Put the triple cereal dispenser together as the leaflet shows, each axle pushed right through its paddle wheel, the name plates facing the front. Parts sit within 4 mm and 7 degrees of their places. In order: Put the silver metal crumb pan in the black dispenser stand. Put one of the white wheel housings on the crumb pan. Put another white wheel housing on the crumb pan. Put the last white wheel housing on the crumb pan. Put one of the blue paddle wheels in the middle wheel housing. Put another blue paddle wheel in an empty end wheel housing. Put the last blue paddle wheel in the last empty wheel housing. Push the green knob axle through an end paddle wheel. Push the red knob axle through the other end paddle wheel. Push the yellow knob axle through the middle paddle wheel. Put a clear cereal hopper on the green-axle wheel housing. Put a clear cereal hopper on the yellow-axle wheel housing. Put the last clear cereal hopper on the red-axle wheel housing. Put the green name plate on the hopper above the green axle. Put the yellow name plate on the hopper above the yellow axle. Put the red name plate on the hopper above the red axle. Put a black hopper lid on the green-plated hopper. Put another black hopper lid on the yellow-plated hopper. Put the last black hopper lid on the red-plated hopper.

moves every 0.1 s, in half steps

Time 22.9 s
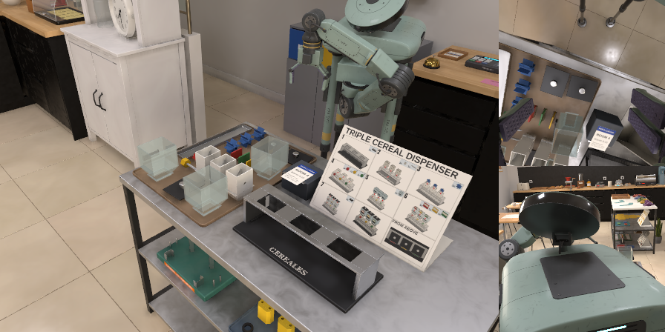C533 R557653625500600500590500457120e631636595

hold
R500496500
R500482500e500482500
R500466500e500466500
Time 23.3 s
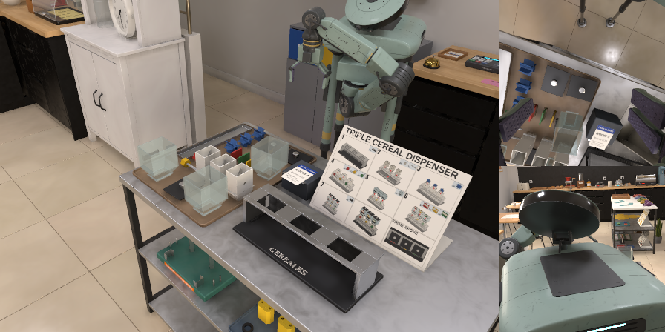C533 R557650625500600500590500457120e630634596

R500454500e500456500
R500448500e497454503
R500452500e499456503
R500462500e500460500
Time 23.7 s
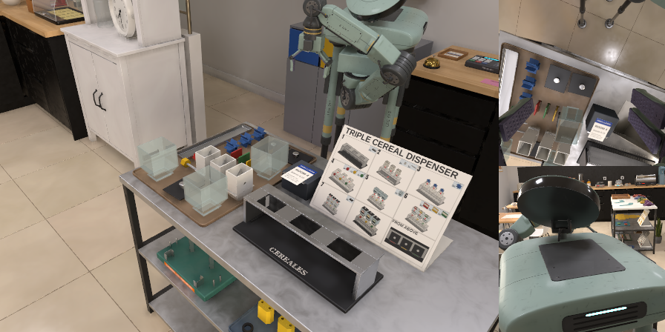C533 R557639625500600500590500457120e630625596

R500462500e500460500
R500460500e500460500
R500460500e499460498
R500472500e503464495
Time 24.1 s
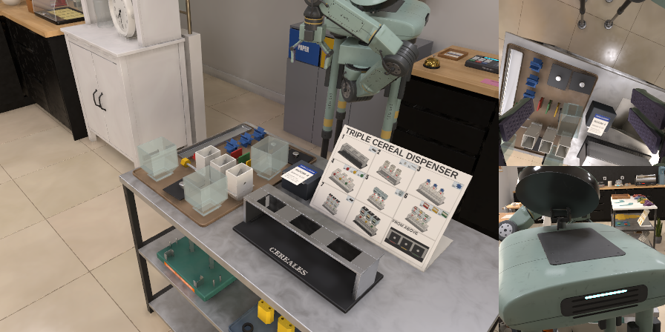C533 R557631625500600500590500457120e630616596

hold
hold
hold
hold
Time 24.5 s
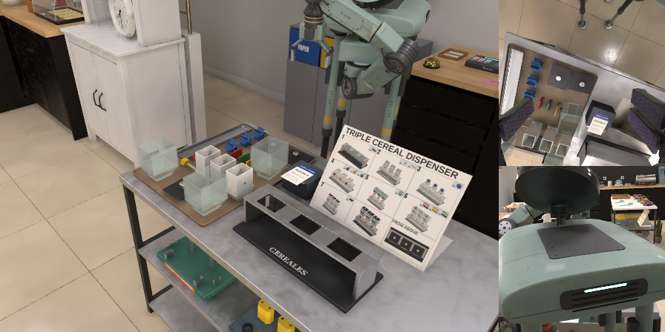C533 R557630625500600500590500457120e631614595

hold
hold
B500499501
B499497502
B498495504
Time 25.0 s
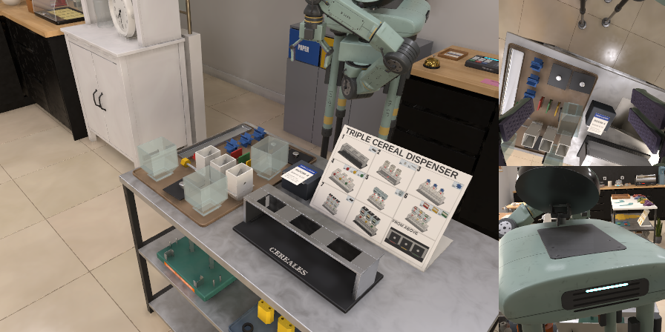C533 R557630625500600500590500457120e630614596

B496493506
B495491507
B495488509
B494486511
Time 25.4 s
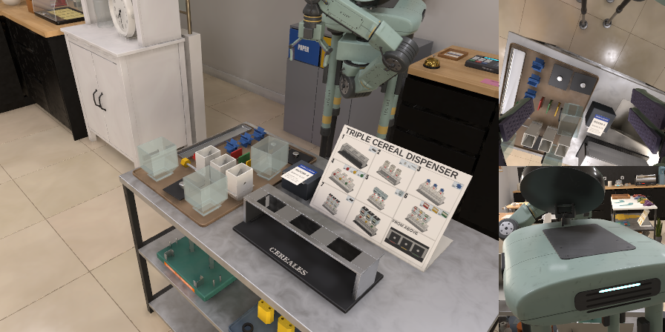C533 R556630627500600500591500459120e630614599

B493485513
B492483514
B492481515
B491478517
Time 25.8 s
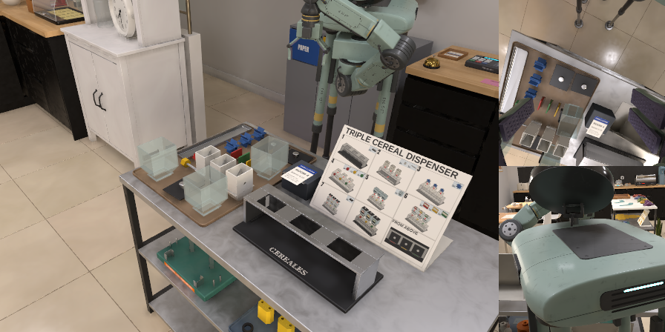C533 R555630630500600500593500463120e630614605

B490476518
B489474520
B488473522
B487471524
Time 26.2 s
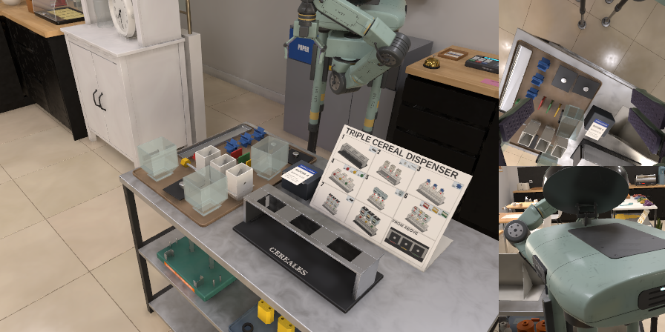C533 R552630633500600500595500469120e629614613

B487469525
B486467526
B486467526
B485465528
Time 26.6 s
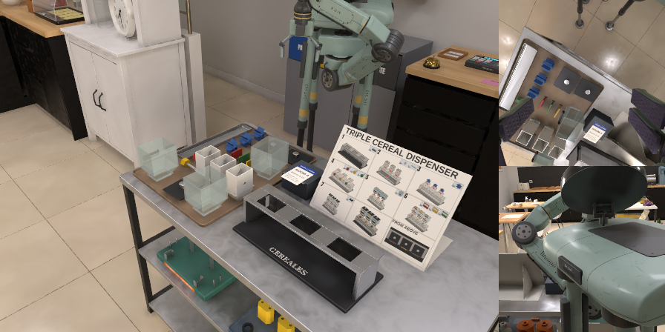C533 R549630638500600500597500477120e627614624

B484463529
B483461530
B483461531
B483460532
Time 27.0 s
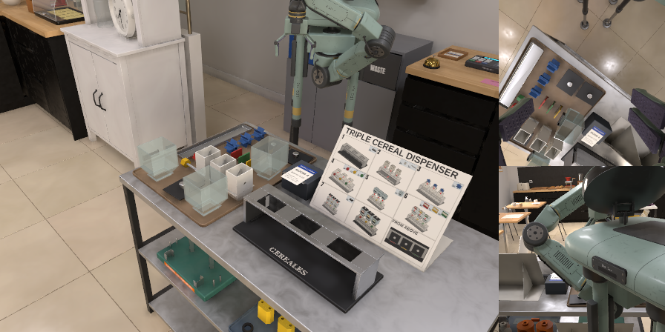C533 R544630644500600500599500486120e623614636

B483459532
B482457534
B482457535
B482456535
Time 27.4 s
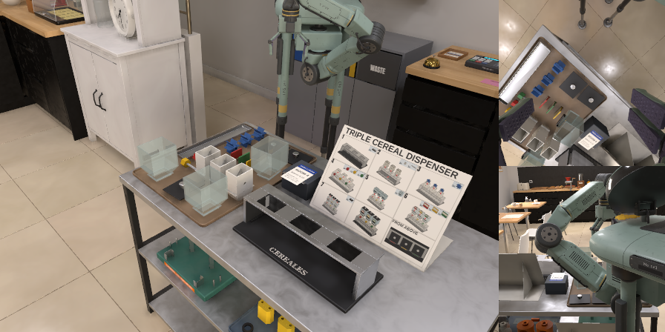C533 R538630649500600500600500496120e618614650

B482456535
B481454536
B480454536
B480453537
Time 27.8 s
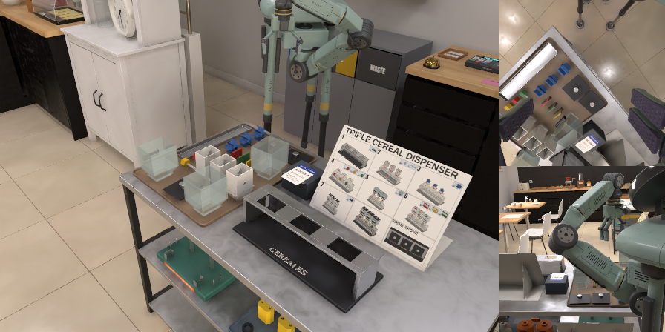C533 R532630654500600500600500507120e611614663

B480452538
B480452538
B480453537
B481454536
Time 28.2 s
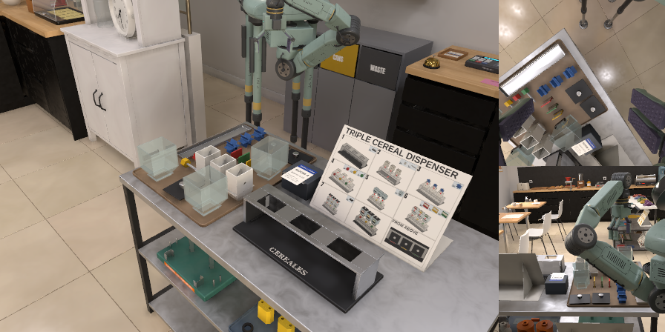C533 R524630658500600500598500519120e602614676

B481454537
B481454537
B480453537
B481454536
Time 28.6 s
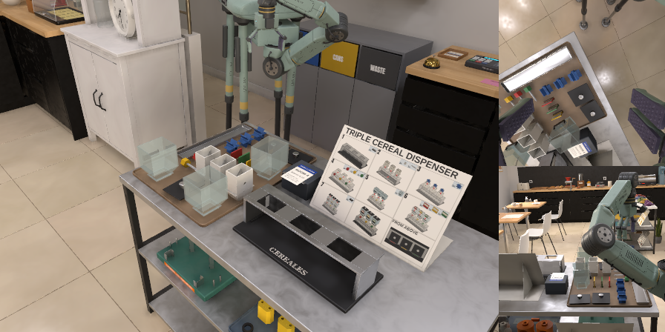C533 R516630661500600500596500529120e591614688

B481454536
B481455535
B482457534
B482457535
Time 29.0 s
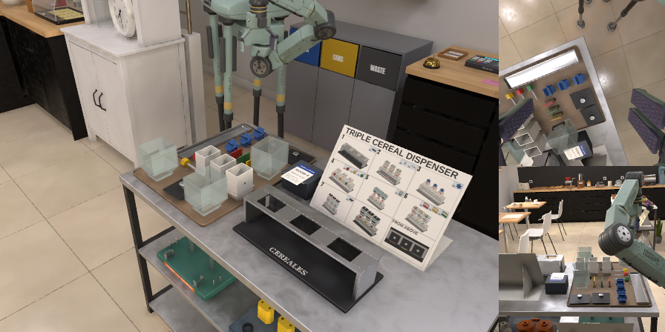C533 R509630664500600500592500540120e580614698

B482458534
B482459532
B483460531
B484461531
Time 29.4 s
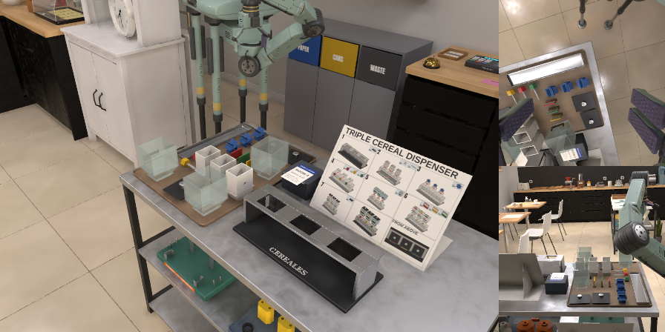C533 R501630665500600500588500548120e569614707

B484462531
B484463529
B485465527
B486467526
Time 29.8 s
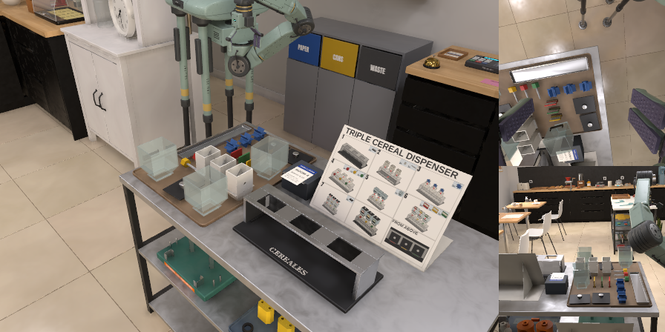C533 R495630666500600500583500556120e558614713

B487468525
B487470524
B487472523
B488473522
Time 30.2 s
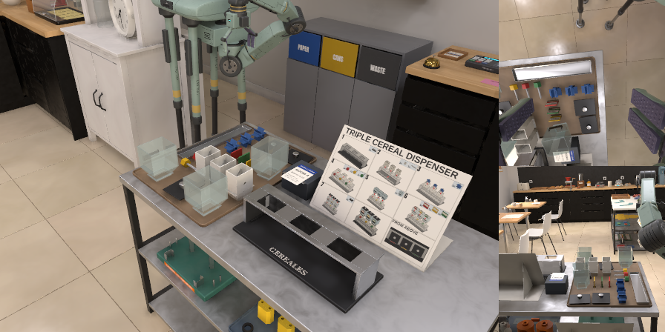C533 R489630666500600500579500562120e549614718

B489475520
B490477518
B491479517
B492481515
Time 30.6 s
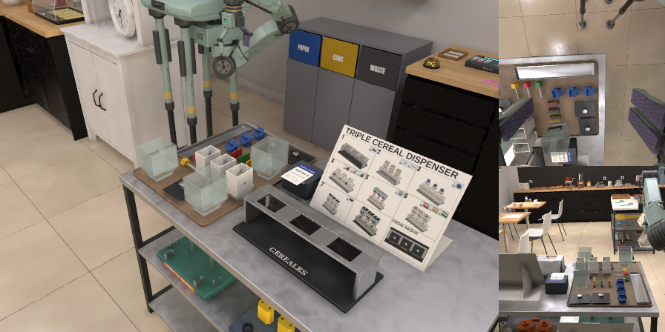C533 R485630666500600500575500566120e542614721

B492483514
B493485512
B494487510
B495489508
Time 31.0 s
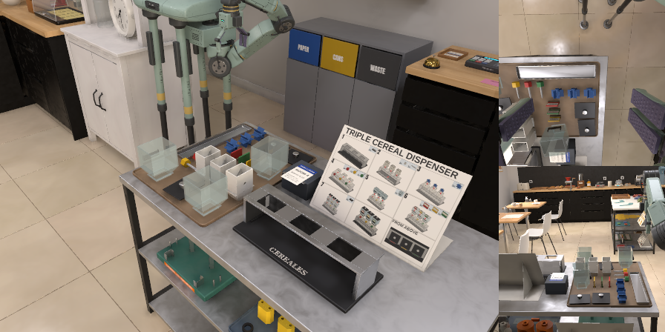C533 R483630665500600500573500568120e537614723

B496491507
B497493506
B498496504
hold
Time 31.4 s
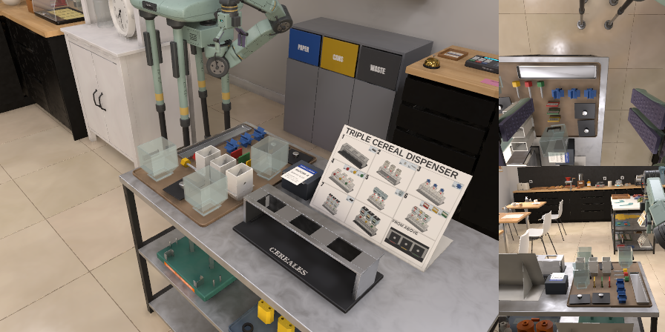C533 R482630665500600500572500570120e535614724

hold
hold
B500498500
B500496500
